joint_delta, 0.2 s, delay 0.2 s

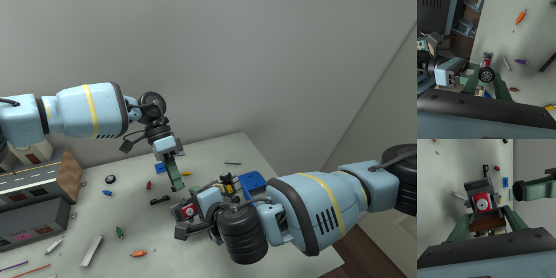R joints 99 22 -106 126 21 -72 -2, 424 26 107, 61 40 -69, 60 35 72, 75. L joints 116 23 -112 75 -36 84 -21, 451 82 162, -61 -35 -71, 62 35 -70, 33. Torso joints 452. Base. Head 0 42. Camera 170 0 574, 74 0 -67, 0 -100 0

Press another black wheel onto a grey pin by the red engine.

R500500500501500498500490 L495502499511495488502467 B500500500
